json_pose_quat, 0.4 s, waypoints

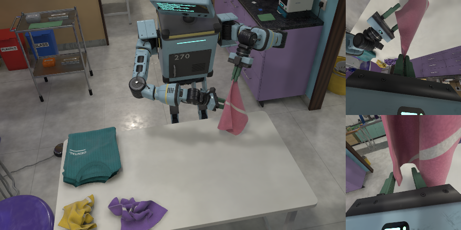R 490 130 993, 10 92 -38, 99 -11 0, 44. L 531 140 1195, 31 -34 -89, 74 67 0, 4. Base. Camera 1867 -353 2172, -75 10 -65, 16 99 -5
{"right": {"position": [0.490, 0.130, 0.993], "rotation": [0.370, -0.621, -0.554, -0.414], "gripper": 0.044}, "left": {"position": [0.531, 0.140, 1.195], "rotation": [0.218, 0.394, 0.887, -0.097], "gripper": 0.004}, "base": [0.000, 0.000, 0.000]}

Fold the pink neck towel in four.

{"right": {"position": [0.491, 0.129, 0.993], "rotation": [0.372, -0.618, -0.560, -0.408], "gripper": 0.032}, "left": {"rotation": [0.218, 0.395, 0.887, -0.097], "gripper": 0.000}}
